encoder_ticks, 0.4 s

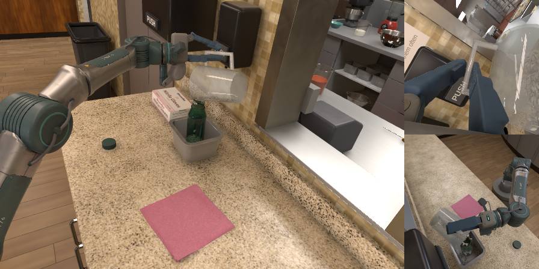R joints -39 40 49 -90 58 -17, 787 347 376, 95 -32 0, -10 -28 -96, 13. Torso joints 19. Camera 304 -372 668, 44 69 -57, 87 -48 9
1601,2508,2608,1026,2706,1854,13,19

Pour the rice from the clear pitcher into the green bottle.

1606,2404,2874,745,2723,2266,0,19
